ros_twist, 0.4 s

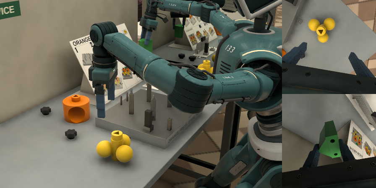R 495 -587 163, 21 14 -97, -53 85 1, 47. L 481 296 209, 0 0 -100, 0 100 0, 110. Base. Camera 248 1187 644, 13 -91 -40, -99 -15 1

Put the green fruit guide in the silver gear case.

right_twist: {linear: {x: -0.160, y: 0.160, z: 0.028}, angular: {x: 0.01, y: -0.01, z: 1.17}}
right_gripper: {position: 0.037}
left_twist: {linear: {x: 0.000, y: 0.000, z: 0.000}, angular: {x: 0.00, y: 0.00, z: 0.00}}
left_gripper: {position: 0.110}
cmd_vel: {linear: {x: 0.000, y: 0.000}, angular: {z: 0.000}}
